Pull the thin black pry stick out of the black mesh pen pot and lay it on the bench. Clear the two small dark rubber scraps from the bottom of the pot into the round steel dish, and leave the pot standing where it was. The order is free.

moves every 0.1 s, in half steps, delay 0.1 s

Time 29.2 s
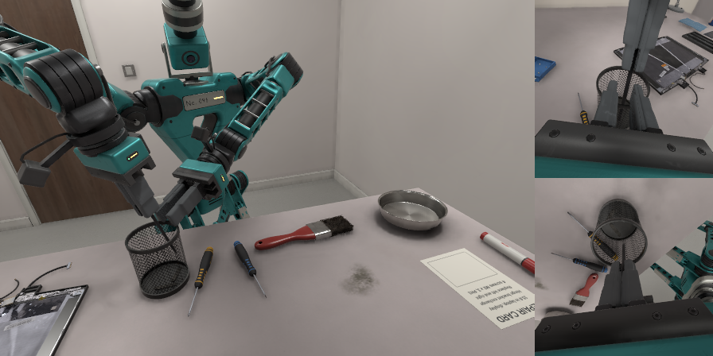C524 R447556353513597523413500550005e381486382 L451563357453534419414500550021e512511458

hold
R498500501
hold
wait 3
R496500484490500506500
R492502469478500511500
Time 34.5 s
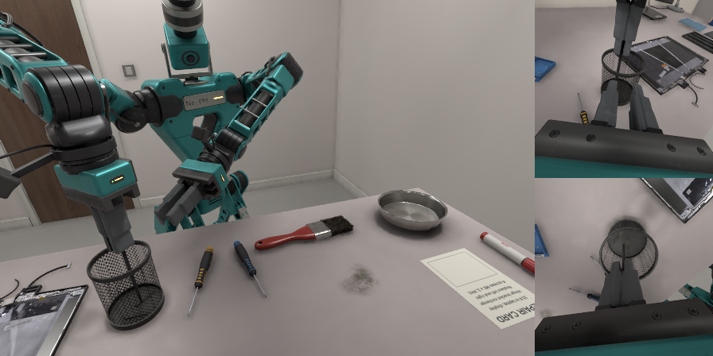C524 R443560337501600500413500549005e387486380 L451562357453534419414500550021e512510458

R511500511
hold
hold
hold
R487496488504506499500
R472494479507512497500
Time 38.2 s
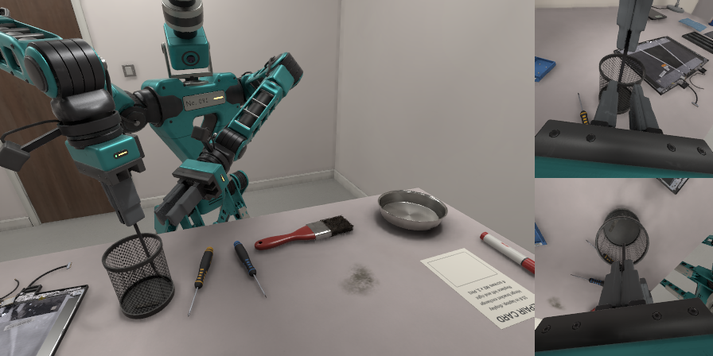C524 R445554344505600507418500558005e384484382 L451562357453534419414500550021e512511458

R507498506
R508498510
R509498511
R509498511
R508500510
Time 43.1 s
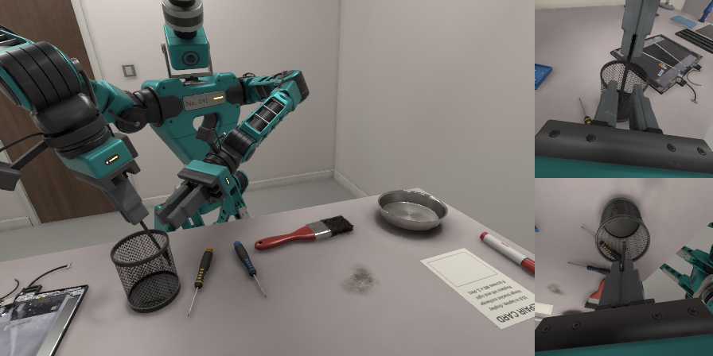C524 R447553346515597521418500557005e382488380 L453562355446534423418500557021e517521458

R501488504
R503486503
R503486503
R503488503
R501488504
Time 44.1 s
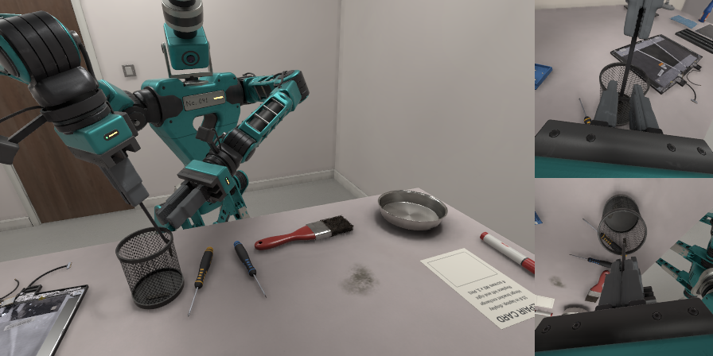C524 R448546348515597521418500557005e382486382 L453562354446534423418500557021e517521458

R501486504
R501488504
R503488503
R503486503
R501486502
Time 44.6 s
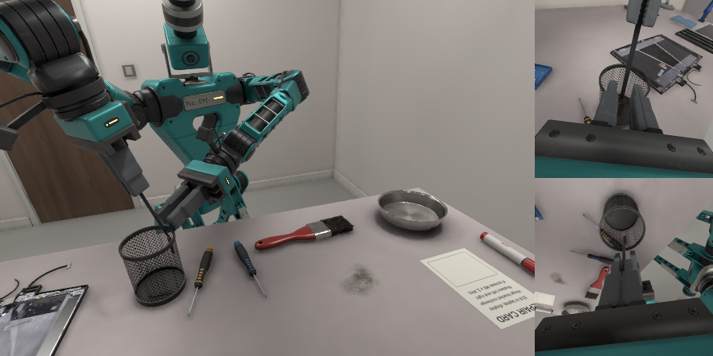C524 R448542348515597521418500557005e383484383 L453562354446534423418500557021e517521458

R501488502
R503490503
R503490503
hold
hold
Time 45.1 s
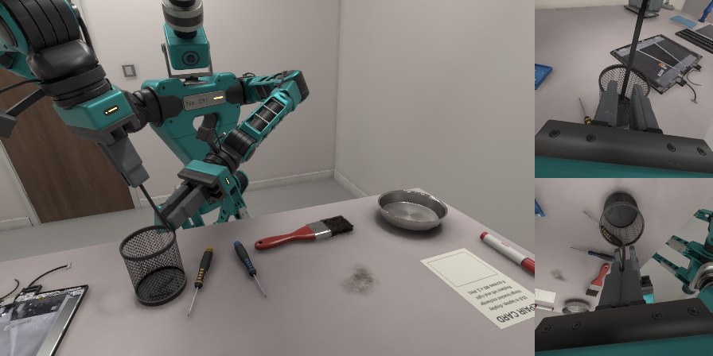C524 R449540349515597521418500558005e383483383 L453562355446534423418500557021e517521458

R500500500 L500500500500502500497
L500500500500502500496
hold
hold
L500500500500500500497
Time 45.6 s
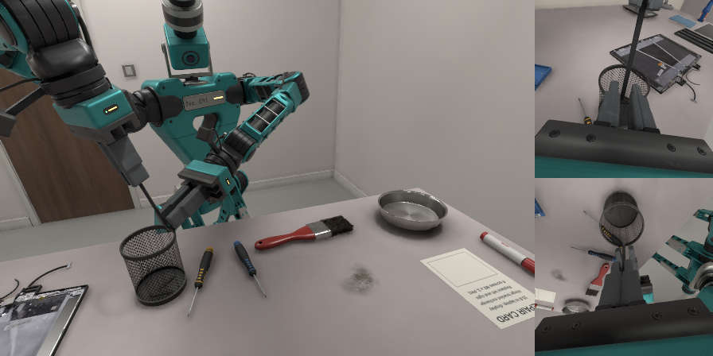C524 R449540349515597521418500557005e383483383 L453562354446534423418500558017e517522458

hold
L500500500500500500497
hold
L500500500500500500497
hold
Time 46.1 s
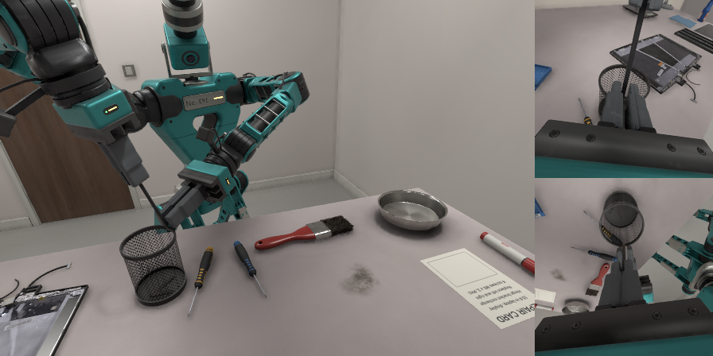C524 R449540349515597521418500557005e383483383 L453562354446534423418500558005e517522458

L500500500500500500497
hold
hold
R501498502
hold
hold
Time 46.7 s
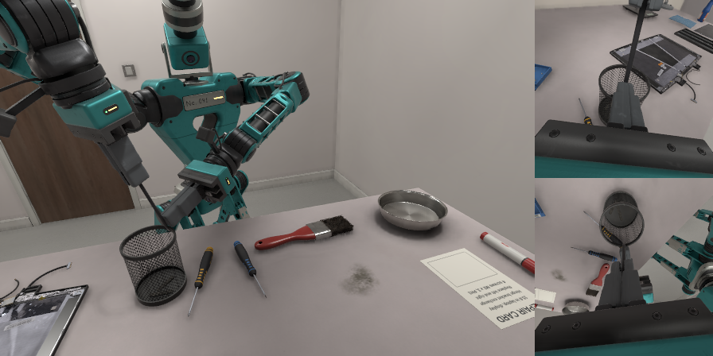C524 R449539349515597521418500557005e383483383 L453562355446534423418500558000e517522458

R501500502
R501500502502500499500
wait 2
R492504490495498504500 L500500500500500500520
R483510479487496510500
R481526475481496512500
R483546479477496513500
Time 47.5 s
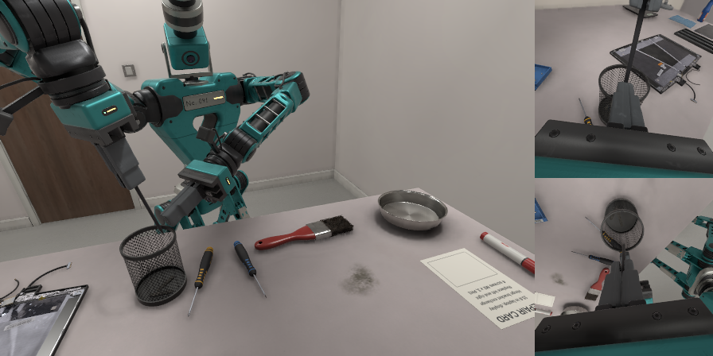C524 R447541346510598515417500556005e384482384 L453562355446534423418500558003e517522458

R488562481477496513500
R492570486479496513500e509504494
R494566491483496511500e510506494
R496554495487498510500e512504493
R495530493e507502495
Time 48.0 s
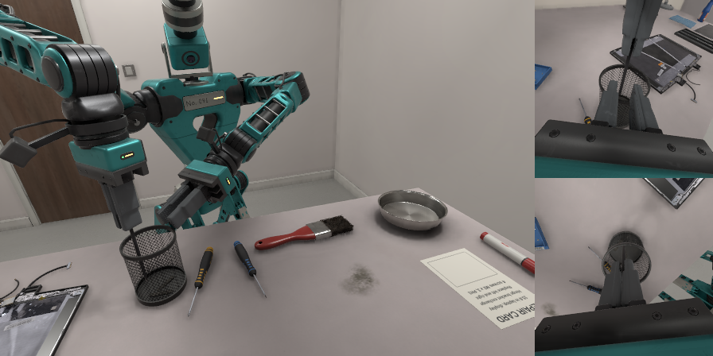C524 R444558342497600496415500553005e386483383 L453562355446534423418500558020e517522458

R494510491498500501500
R490502487
R489500483
R488500481
R488500481
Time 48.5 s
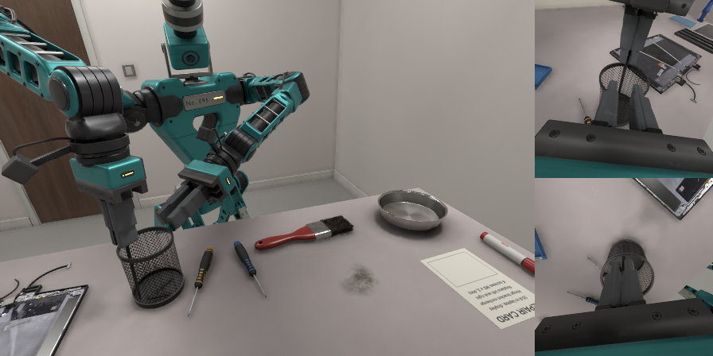C524 R442561339496600494415500553005e386484382 L453562355446534423418500558020e517522458

R487498479
R488500481
R488500481
R488500481
R488500481
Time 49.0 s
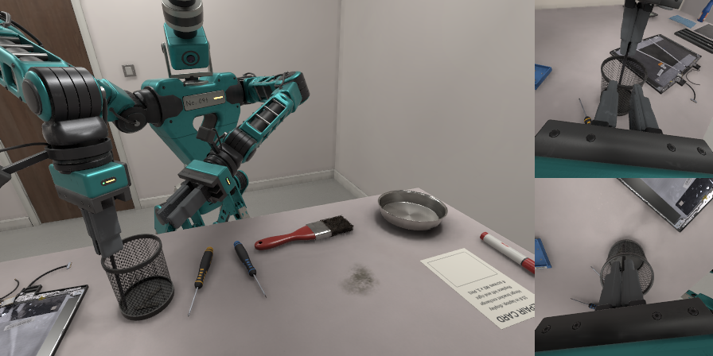C524 R438561334496600494415500553005e385486381 L453562355446534423418500558020e517522458

R488500481
R488500481
R491500484
R510496504504500499500
R532494526507500495500
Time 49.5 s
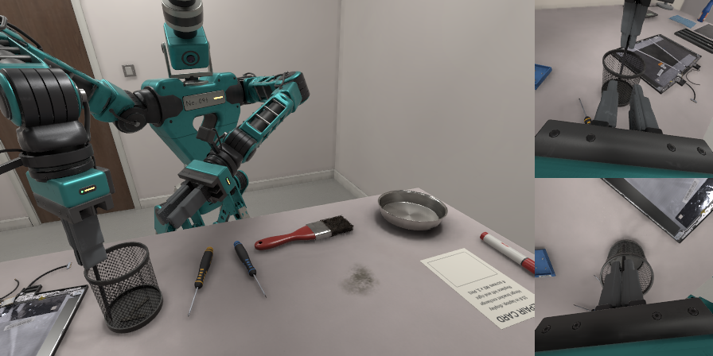C524 R436561329496600495415500553005e385487380 L453562355446534423418500558020e517522458

R542496535507500495500 L500500500
R539498534507500495500
R523500519
R507500506
hold
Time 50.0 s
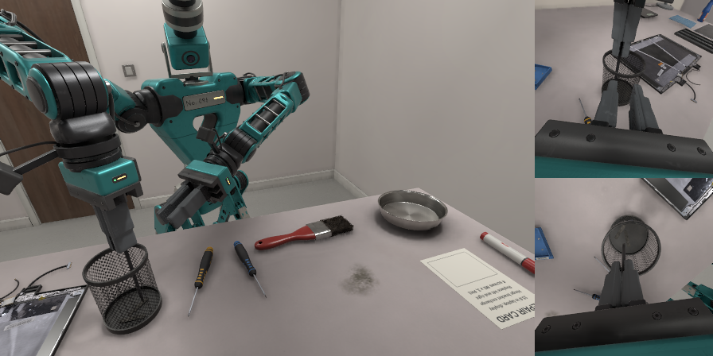C524 R444560336500600500415500553005e388486380 L453562355446534423418500558020e517522458

R500500500
R499500498
R494506491499500498500
R488512486499500496500
R489510489
R495506498500500500500
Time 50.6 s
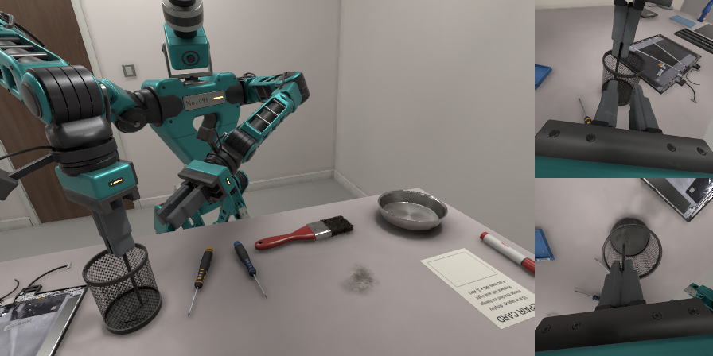C524 R442562334502600499415502553005e386487379 L453562354446534423418500558020e517522458

R496502501501500502500
R495502504
R494500502501500502500
R498498501
R502494499
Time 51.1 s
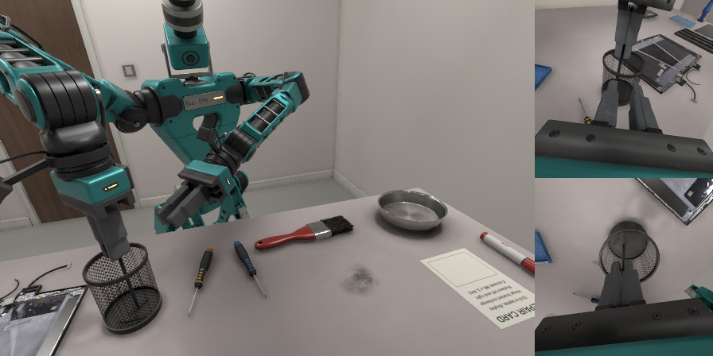C524 R441562335500600500415500553005e386487380 L453562355446534423418500558020e517522458

R502490499
R504490499
R506494498
hold
hold
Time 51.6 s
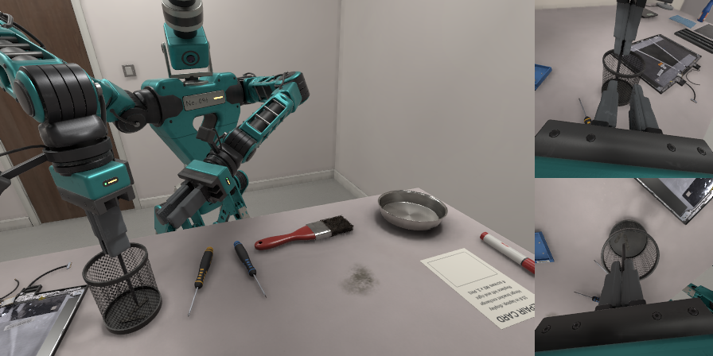C524 R442560334500600500415500553005e387486380 L453562355446534423418500558020e517522458

hold
R500506500
R499512498499500498500
R499512498
R498508501
R497502503
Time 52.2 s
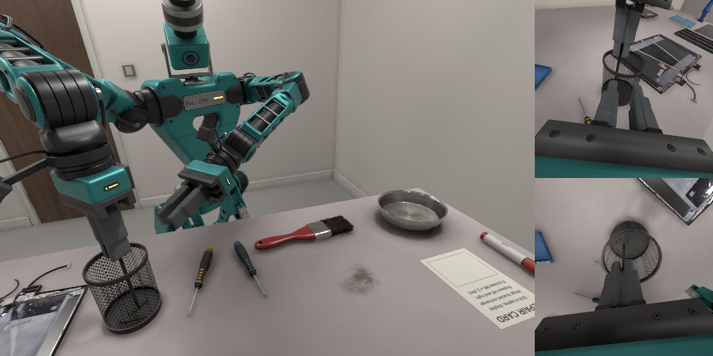C524 R442562334501600500415501553005e387487379 L453562355446534423418500558020e517522458

R495500504
R494500502501500502500
R498498501
R502492499
R504488499
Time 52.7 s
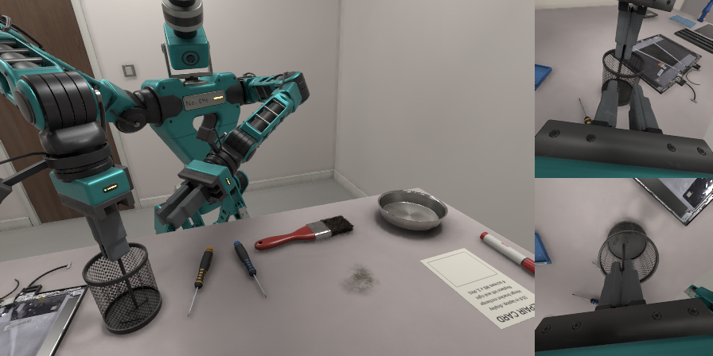C524 R441562335500600500415500553005e386487380 L453562354446534423418500558020e517522458

R504490499
R506494498
hold
hold
hold
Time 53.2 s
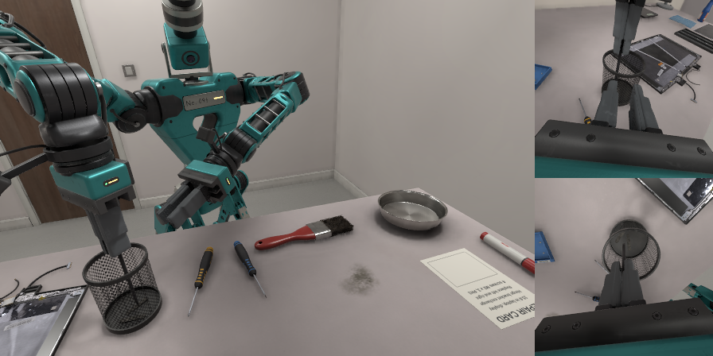C524 R442560334500600500415500553005e387486380 L453562355446534423418500558020e517522458

R485498491504504499500
R473496481509506494500
R469504478510506494500
R473514481509506494500
R485512489 L500500500
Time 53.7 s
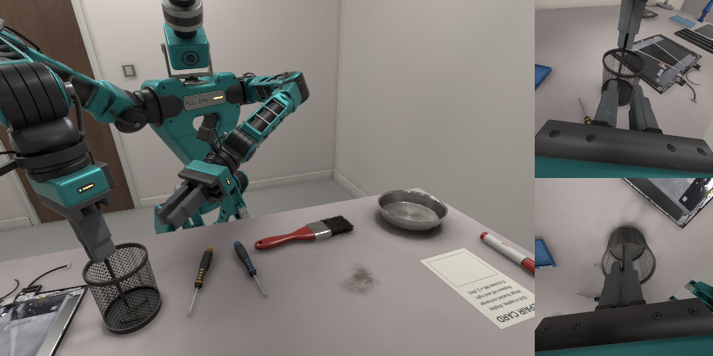C524 R437561330504600506417500556005e384490378 L453562355446534423418500558020e517522458

hold
R500498500
hold
R500500500
R500504500
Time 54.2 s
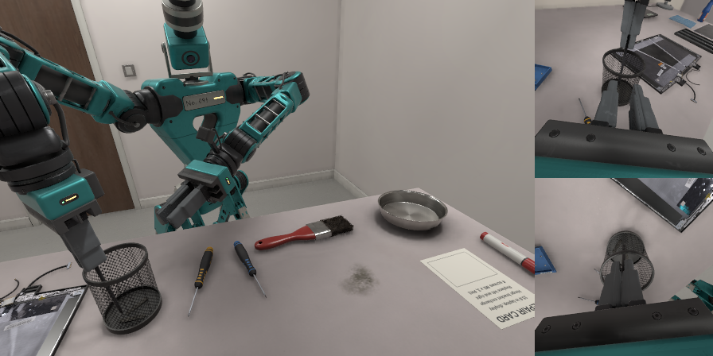C524 R436562329505600507418500557005e384491378 L453562354446534423418500558020e517522458

R501508502
R505506507
R506502510
R508498510
R508498510502500499500e497504499
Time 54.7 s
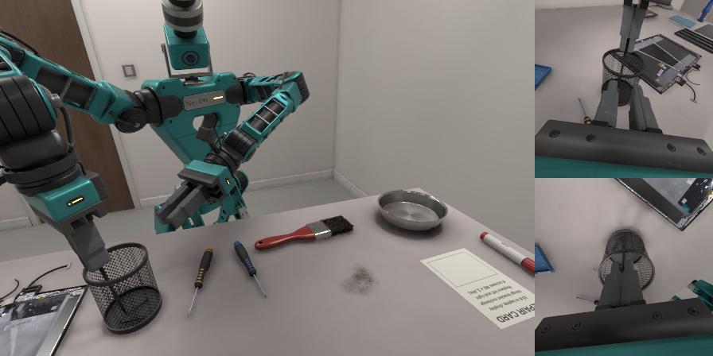C524 R437563331505600507418500557005e384490378 L453562355446534423418500558020e517522458

R509500511
R506502510
R506502510
R505502507
R504500505
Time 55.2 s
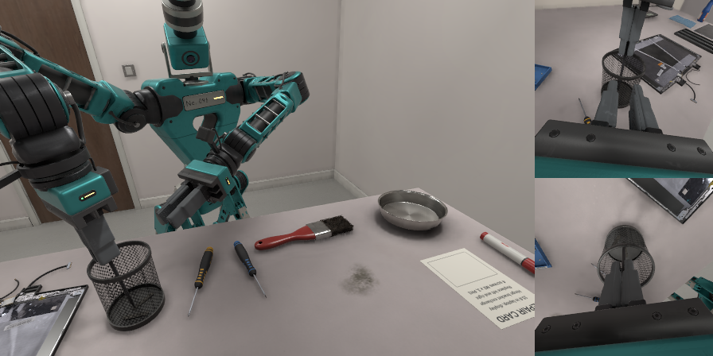C524 R439562334505600507418500557005e383490378 L453562355446534423418500558020e517522458

R505496507
R505492507
R505488507
R506486509
R506484510
